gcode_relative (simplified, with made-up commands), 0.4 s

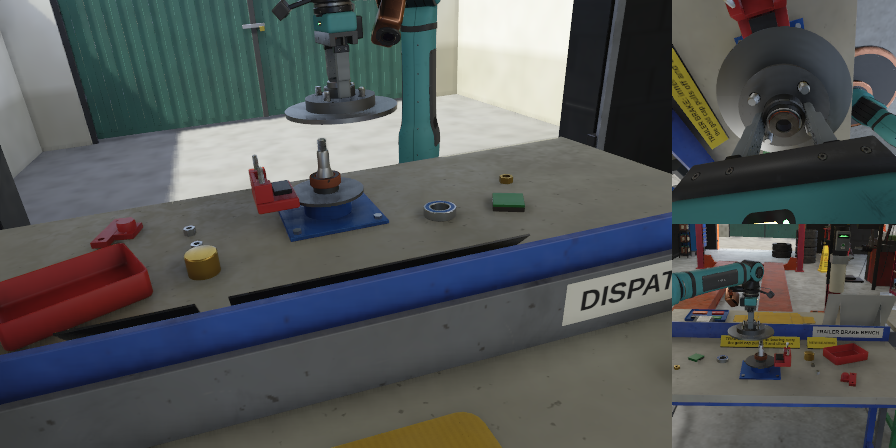R 386 -395 229, 0 0 -100, -98 21 0, 54. Camera 1168 -785 371, -82 38 -42, 45 89 -8

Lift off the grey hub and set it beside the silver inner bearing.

G91 G1 X-3.3 Y72.0 Z-13.8 A0.0 B0.0 C0.0 S43.6
